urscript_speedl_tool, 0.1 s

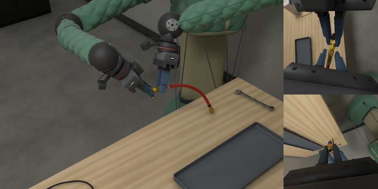R -11 670 916, 62 76 20, -31 0 95, 15. L 28 675 929, -20 86 -47, -29 40 87, 27. Camera 1663, -3 60 80, 100 5 0

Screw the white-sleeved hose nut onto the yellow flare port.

speedl(in_tool([-0.002, -0.007, 0.005, 0.00, 0.00, 0.00]), a=5) # right
rq_move(255) # right
speedl(in_tool([-0.005, -0.003, 0.007, -1.52, 0.02, -0.52]), a=5) # left
rq_move(192) # left
